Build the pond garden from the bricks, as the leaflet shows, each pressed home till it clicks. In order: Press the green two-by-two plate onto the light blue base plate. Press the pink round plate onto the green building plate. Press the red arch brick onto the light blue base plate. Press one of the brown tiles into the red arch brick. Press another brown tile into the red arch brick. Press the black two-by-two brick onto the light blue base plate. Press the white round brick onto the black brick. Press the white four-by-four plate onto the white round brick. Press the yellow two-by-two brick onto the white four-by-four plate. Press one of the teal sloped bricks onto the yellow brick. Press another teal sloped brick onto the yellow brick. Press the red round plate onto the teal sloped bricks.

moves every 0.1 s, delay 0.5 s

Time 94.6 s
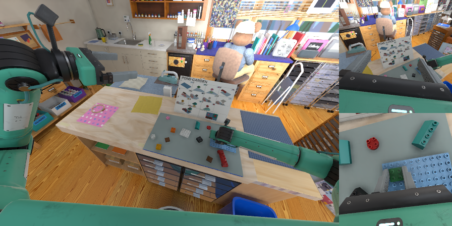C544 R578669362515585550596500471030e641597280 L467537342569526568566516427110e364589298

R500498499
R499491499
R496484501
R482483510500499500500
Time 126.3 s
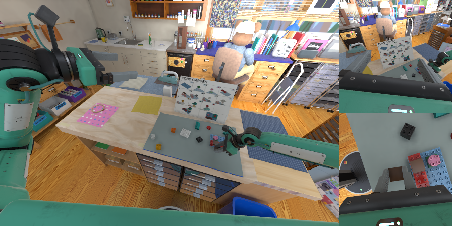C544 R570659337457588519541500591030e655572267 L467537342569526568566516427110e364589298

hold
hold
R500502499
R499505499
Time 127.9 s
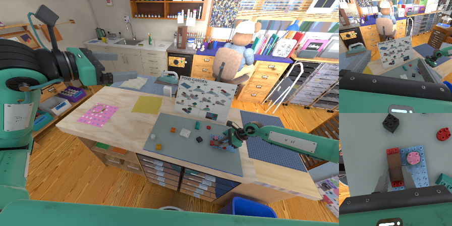C544 R580665347455588514530500596030e653575271 L467537342569526568566516427110e364589299

R500496499
hold
hold
R499498498
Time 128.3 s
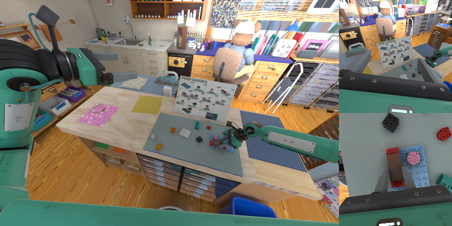C544 R580665347455588514530500596030e653575272 L467537342569526568566516427110e365590299

hold
hold
R500500499
R500501499501500500510
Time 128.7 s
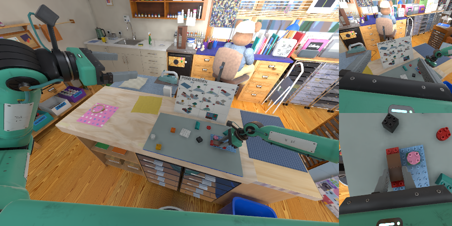C544 R580664346455588513530501596030e653575270 L467537342569526568566516427110e364589298

R500501499501500500506
R499499499
R499492499
R498486499500501500500
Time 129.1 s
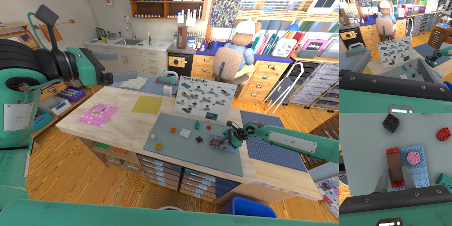C544 R580664346455588514530500595030e653575271 L466537342569526568566516427110e364589298

R492485502500507500500
R484487506500513500500
R478491508500516500500e494498514
R475496509500517500511e492499518
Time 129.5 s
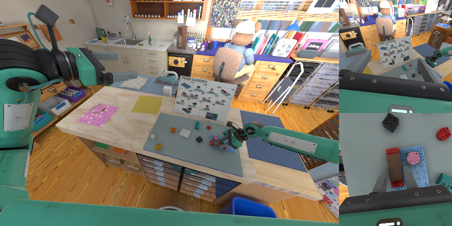C544 R580665346455588514530500595036e653575270 L467537342569526568566516427110e364589298

R474498510500517500500
R474500509500518500500
R475501509501518500500
R475502508501518500500
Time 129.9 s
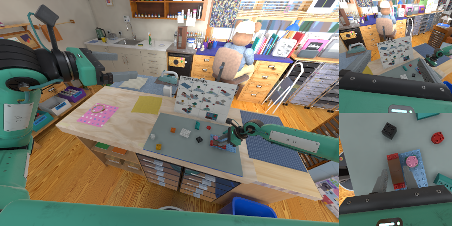C544 R576659348456588519539500592036e653573271 L466537342569526568566516427110e364589298

R475503508500518500500
R476505509500517501500
R478507508501516501500
R481507507501515500500
